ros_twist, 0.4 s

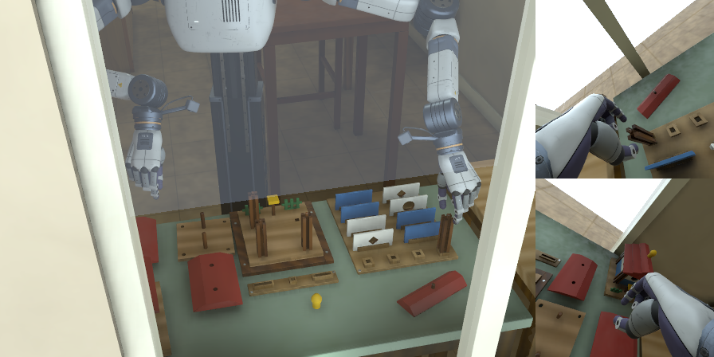R 547 -108 200, 0 0 -100, 100 0 0, 11, tips 15 28 125, 15 65 125, 6 43 74, -10 40 66, -21 39 59. L 525 562 125, 0 0 -100, -94 -35 0, 28, tips 15 -17 124, 15 -76 125, 6 -44 74, -10 -40 66, -21 -39 60. Base. Camera 1729 257 1066, -81 -8 -57, -6 100 -4

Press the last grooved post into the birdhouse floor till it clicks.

right_twist: {linear: {x: 0.000, y: 0.000, z: 0.000}, angular: {x: 0.00, y: 0.00, z: 0.00}}
right_gripper: {position: 0.011}
right_thumb: {thumb_x: 0.000, thumb_y: 0.000, thumb_z: 0.000}
right_index: {index_x: 0.000, index_y: 0.000, index_z: 0.000}
right_middle: {middle_x: 0.000, middle_y: 0.000, middle_z: 0.000}
right_ring: {ring_x: 0.000, ring_y: 0.000, ring_z: 0.000}
right_little: {little_x: 0.000, little_y: 0.000, little_z: 0.000}
left_twist: {linear: {x: 0.000, y: -0.001, z: -0.058}, angular: {x: 0.00, y: 0.00, z: 0.00}}
left_gripper: {position: 0.018}
left_thumb: {thumb_x: 0.000, thumb_y: -0.010, thumb_z: 0.000}
left_index: {index_x: 0.000, index_y: 0.010, index_z: 0.000}
left_middle: {middle_x: 0.000, middle_y: 0.000, middle_z: 0.000}
left_ring: {ring_x: 0.000, ring_y: 0.000, ring_z: 0.000}
left_little: {little_x: 0.000, little_y: 0.000, little_z: 0.000}
cmd_vel: {linear: {x: 0.000, y: 0.000}, angular: {z: 0.000}}
